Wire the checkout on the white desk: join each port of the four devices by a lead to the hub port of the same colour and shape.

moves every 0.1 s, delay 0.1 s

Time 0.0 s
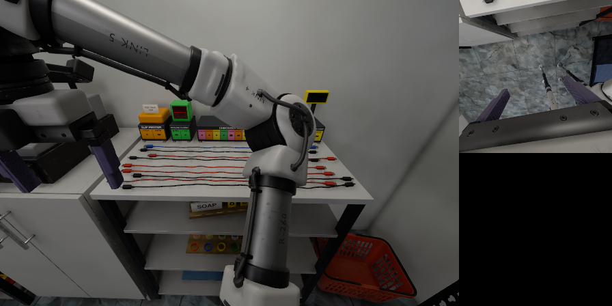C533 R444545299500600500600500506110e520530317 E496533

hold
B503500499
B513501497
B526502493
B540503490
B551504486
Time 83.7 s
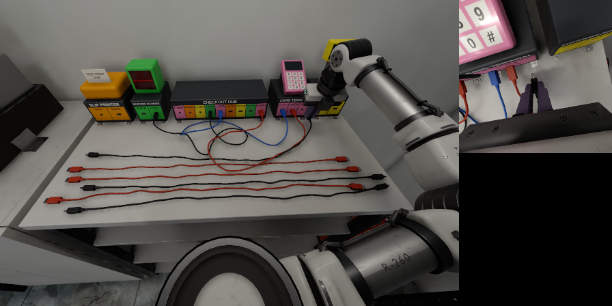C549 R571598380499596529600500502011e585561276 E500549

hold
hold
R500499499500500500500
R500500500
Re499496501
hold
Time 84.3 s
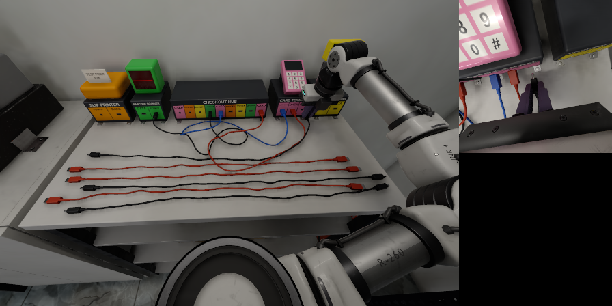C549 R571598381499596530600500504011e585561277 E500549

hold
hold
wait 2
R500499506
R499499512
R499500513501500500500
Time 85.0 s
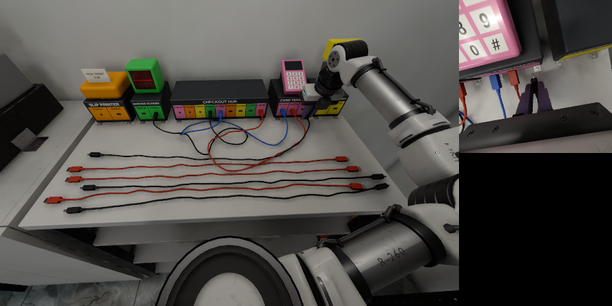C549 R571598383499596530600500504011e584561279 E500549

R499501511502500500500
R500501509
R499500510502500500500
R500500511503500500500
R500500511
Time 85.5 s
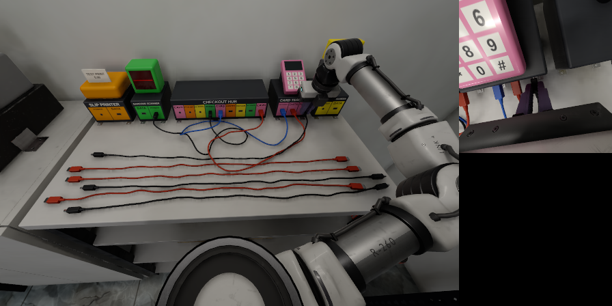C549 R570598387499595530600500504011e583562282 E500549

R500500509503500500500
hold
R500500509
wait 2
R500500507503500500500
R500499504502500500500
R500499501501501500500
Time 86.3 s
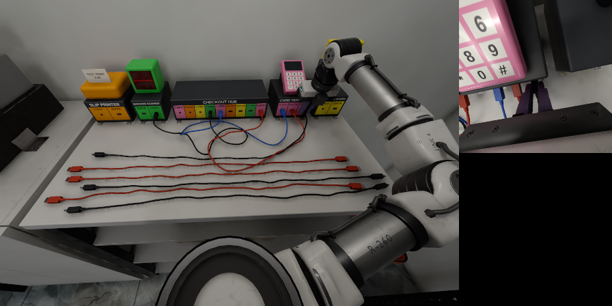C549 R571598388498596530600500505011e582562284 E500549

R500499499500501499500
R500499498e500494499
R500499499500500500500
hold
hold
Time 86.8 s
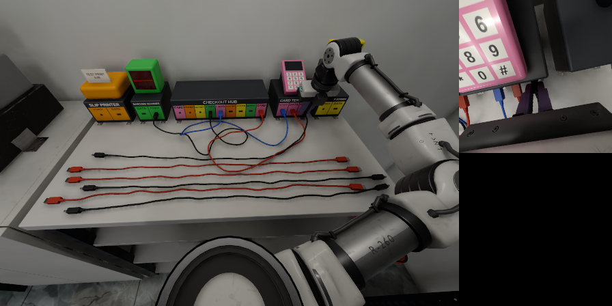C549 R571598387499596529600500504011e582561283 E500549

R500499499500500500512
hold
hold
hold
hold
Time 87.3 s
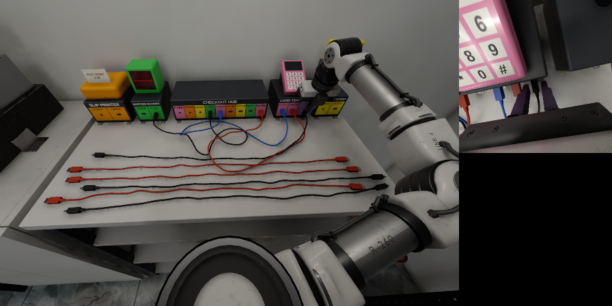C549 R571598387499596529600500504023e583561283 E500549

hold
R500490492500497500500
R497480483500493500500
R485473476500488500500
R469475474499485500500e503491485
R453484479499485500500e501492491
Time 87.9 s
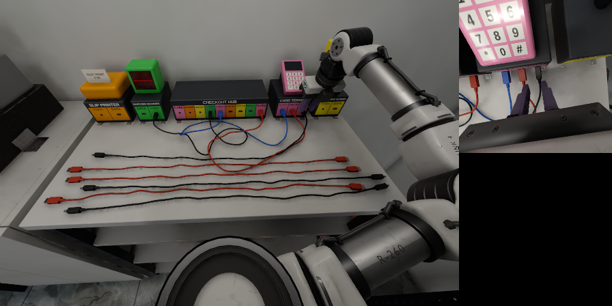C549 R565589379495596529598500518023e584558277 E500549

R445493484500487500500e499494499
R440499488500488500500e497497506
R440500489500488500500e496497509
R439500488499488500500e494497514
R440499488499488501500e493497516
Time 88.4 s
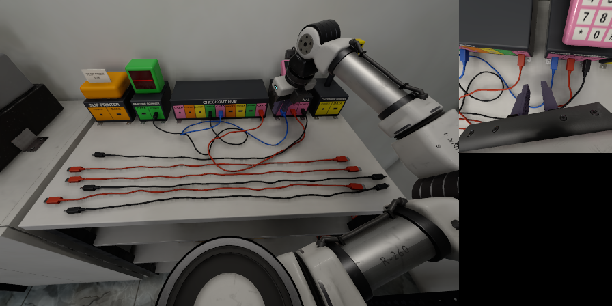C549 R539587373490596528593499537023e583556278 E500549

R440499488500487501500e492497518
R440500488500487500500e490495520
R440500488500488500500e488495523
R440500488500488500500e485495526
R441499488500488501500e483494527
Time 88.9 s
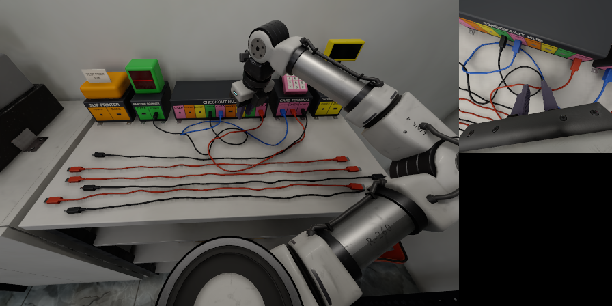C549 R509587367484596524583500556023e578553288 E500549

R441499487500488501500e480494529
R440499487500488500500e478493530
R440499488500488500500e474493532
R440499488500488500500e471492532
R441500488499488501500e469493531
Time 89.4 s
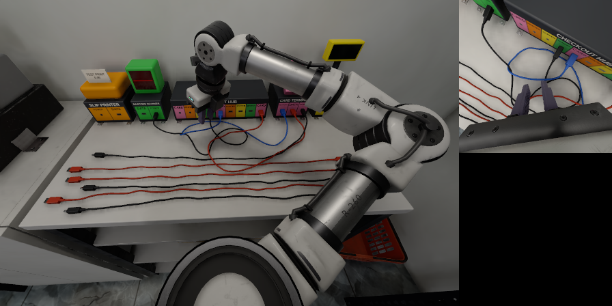C549 R476586360479596520568499573023e565549305 E500549

R441500487499487501500e466494531
R441499488500488500500e463493530
R440499488501488500500e460494529
R440499488500488501500e457495528
R441499487500487501500e455496526
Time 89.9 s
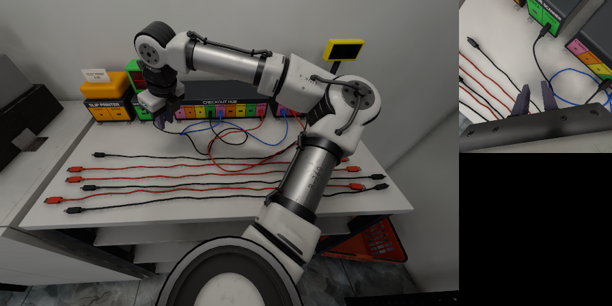C549 R446586354475596515551500586023e546546321 E500549

R441499488500488500500e452505528
R441500488500488500500e449514528
R441501487500488501500
R442506487500486501500
R443511487500485500500e449507514
